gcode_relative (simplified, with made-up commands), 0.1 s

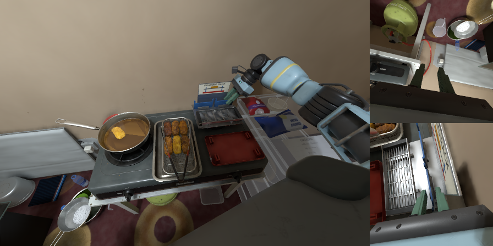R 642 -457 701, 13 51 -85, 97 -26 0, 22. L 350 345 591, 70 -15 -69, 20 98 0, 32. Base. Head -24 49. Camera 233 -32 1144, 60 -27 -75, -41 -91 0

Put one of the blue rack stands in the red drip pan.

T1 G91 G1 X0.0 Y0.0 Z0.0 A0.0 B0.0 C0.0 S3.5
